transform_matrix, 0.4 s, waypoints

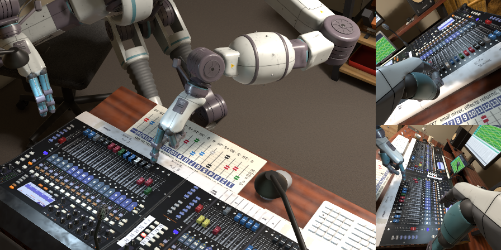R 361 -564 275, 0 0 -100, 100 0 0, 119, tips 21 -14 152, 30 130 154, 6 130 155. L 573 -267 104, 1 0 -100, -40 91 0, 0, tips 44 -96 117, 40 -135 150, 7 -50 80. Camera 1659 -816 1378, -63 34 -70, 49 87 -2
right matrix: 0.000 1.000 0.001 0.361 1.000 0.000 0.000 -0.564 0.000 0.001 -1.000 0.275; gripper: 0.119; thumb: 0.021 -0.014 0.152; index: 0.030 0.130 0.154; middle: 0.006 0.130 0.155
left matrix: -0.914 -0.405 0.011 0.573 -0.405 0.914 0.003 -0.267 -0.011 -0.001 -1.000 0.104; gripper: 0.000; thumb: 0.044 -0.096 0.117; index: 0.040 -0.135 0.150; middle: 0.007 -0.050 0.080

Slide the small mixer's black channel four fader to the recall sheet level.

right matrix: 0.000 1.000 0.000 0.361 1.000 0.000 0.000 -0.565 0.000 0.000 -1.000 0.274
left matrix: -0.915 -0.404 0.006 0.576 -0.404 0.915 0.009 -0.287 -0.009 0.006 -1.000 0.094; index: 0.040 -0.136 0.149
